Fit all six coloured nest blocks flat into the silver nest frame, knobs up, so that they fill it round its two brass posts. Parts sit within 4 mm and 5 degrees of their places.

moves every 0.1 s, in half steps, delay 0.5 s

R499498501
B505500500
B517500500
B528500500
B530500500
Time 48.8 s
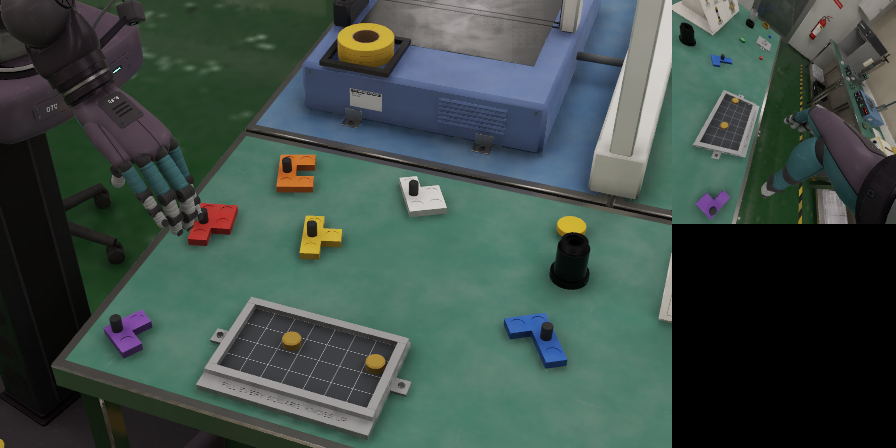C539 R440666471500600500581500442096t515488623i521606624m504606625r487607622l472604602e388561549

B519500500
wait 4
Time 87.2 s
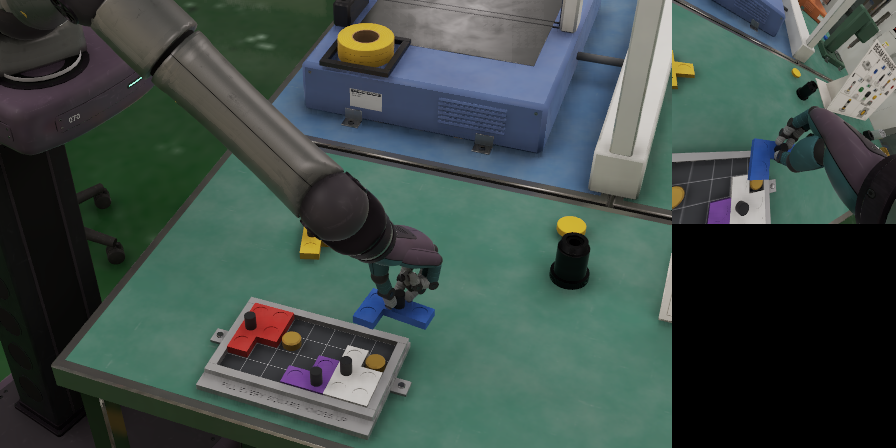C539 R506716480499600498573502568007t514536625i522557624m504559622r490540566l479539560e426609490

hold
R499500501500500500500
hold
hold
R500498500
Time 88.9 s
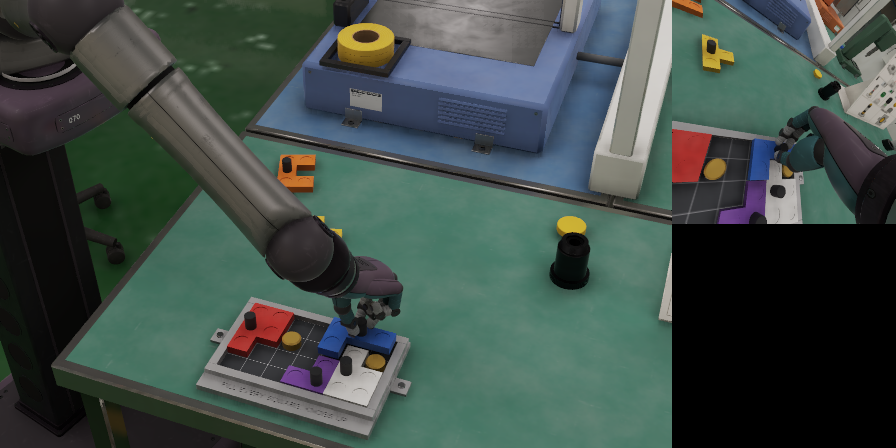C539 R498727480499600499570501572007t514536625i522557624m504559622r490540566l479539560e424615486

R503508500
R501506501
R501504501
R500502503
hold
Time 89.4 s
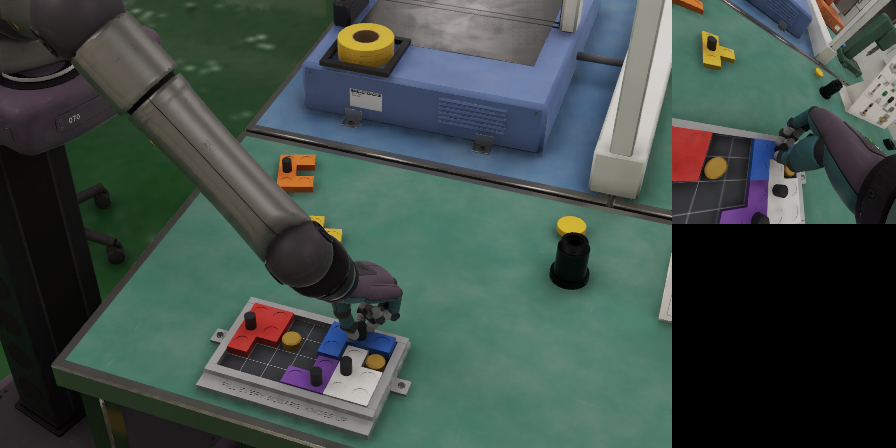C539 R498729479499600499570501572007t514536625i522557624m504559622r490540566l479539560e424616486

R499500501
hold
hold
Rt500504499i500497499m500496499
Rt500499500i500499500m500499500
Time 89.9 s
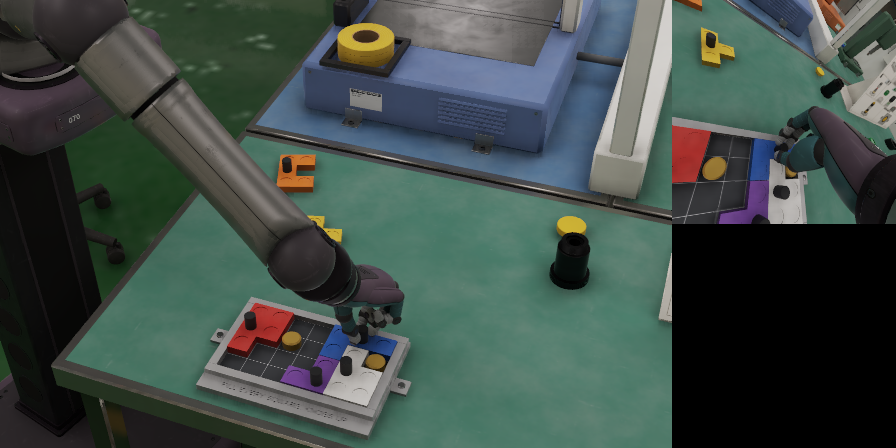C539 R499730479499600499570502572007t514536625i522557624m504559622r490540566l479539560e425617486

Rt500498500i500502500m500502500
Rt500496500i500505500m500505500
R497492500t500489499i500510501m500511501
R499482501t501490498i500511501m501511502
R498460504500496500500t501494499i501506501m502506503
R495444512500492500500t501500500i501501501m502499502
R486438545500484500500m501496501
R473446581500474500500
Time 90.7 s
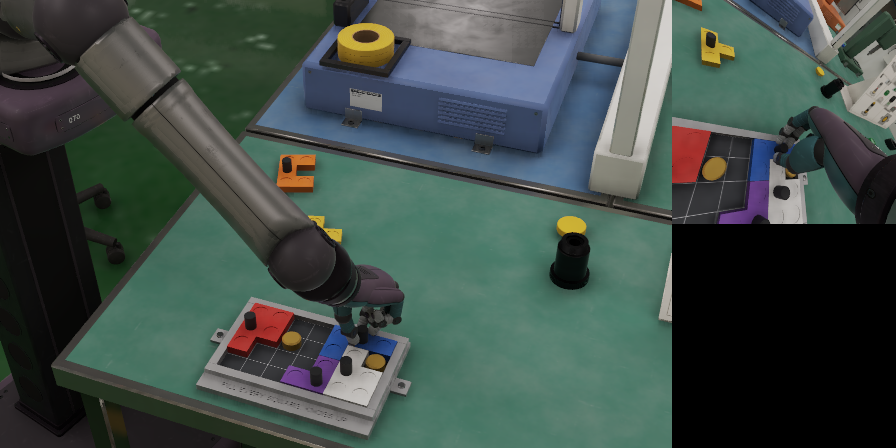C539 R499730479499600499570502572017t514531625i523562624m504564622r490540566l479539560e425617486

R466464612500468500500
R462480626500464500500
R461492630500464500500e506462527
R459496631501462499500e511468527
R458498632503464500500
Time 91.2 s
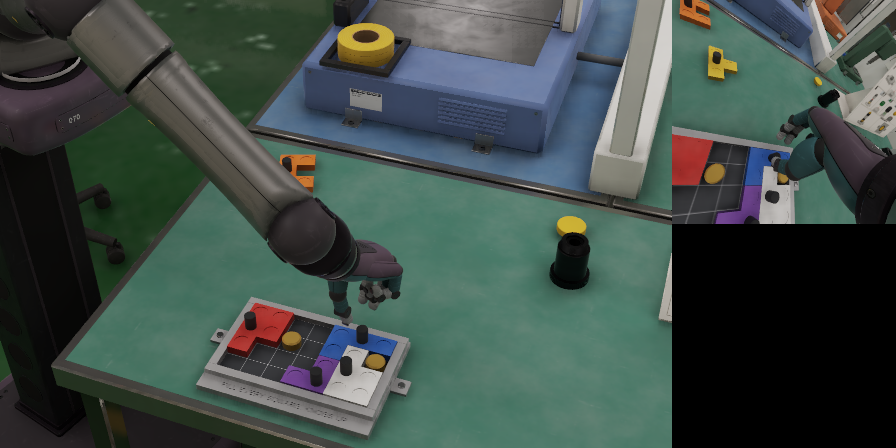C539 R496719489499600498561502579026t515526625i524567626m506567625r490540566l479539560e423608489

R459498631503464500500
R459498631501464501500
R459498631500464500500
R459498631500464500500
R459498631501464501500
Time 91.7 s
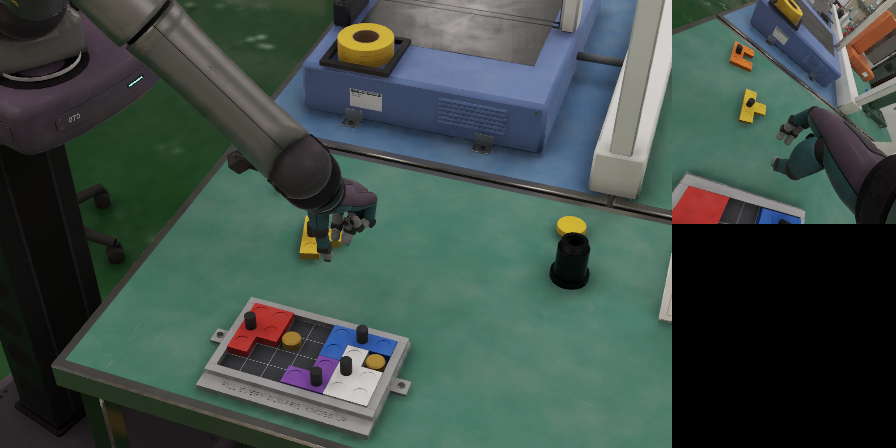C539 R488717515500600499539501592026t515526625i524567626m506567625r490540566l479539560e423599495

R459500631503464500500
R459500631503464500500
R458504630501464499500
R460512625500464500500
R465532610500466500500e568524552
